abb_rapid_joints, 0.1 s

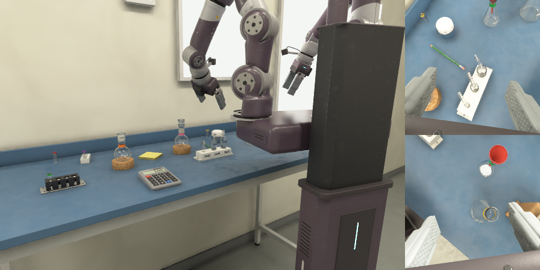R joints 3 -16 3 143 30 34 86, 315 -140 283, 32 27 -91, 90 -40 20, 94. L joints 39 -7 20 138 66 47 22, 327 214 238, 47 -49 -74, -84 -50 -20, 94. Torso joints 749. Base. Camera -691 616 348, 92 -33 -22, -33 -94 0
T_ROB_R: MoveAbsJ [3.1,-15.8,3.5,143.2,30.1,34.5,85.7], vmax, fine, tool0;
T_ROB_R: g_MoveTo 94.0;
T_ROB_L: MoveAbsJ [39.5,-6.5,20.2,138.5,66.0,47.5,21.8], vmax, fine, tool0;
T_ROB_L: g_MoveTo 94.0;
Set_torso [748.7];
Set_base [0.0,0.0,0.0];

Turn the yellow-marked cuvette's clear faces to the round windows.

T_ROB_R: MoveAbsJ [3.2,-15.8,3.5,143.1,30.1,34.5,85.6], vmax, fine, tool0;
T_ROB_L: MoveAbsJ [33.2,-4.6,20.8,136.3,70.3,43.7,24.1], vmax, fine, tool0;
T_ROB_L: g_MoveTo 88.0;
